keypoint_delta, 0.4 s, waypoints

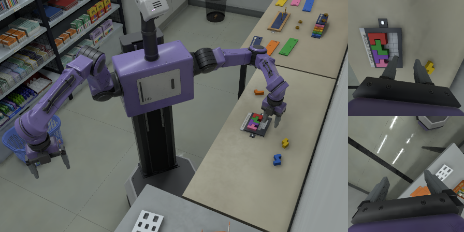R -468 938 759, 0 100 0, 94 0 35, 94. L 379 1168 1173, 0 100 0, 78 0 -62, 44. Base. Camera 1233, -4 69 73, 100 6 0

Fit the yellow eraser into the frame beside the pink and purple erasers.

R499500500501500500501500500 L542512423491499492506499508 B500500500
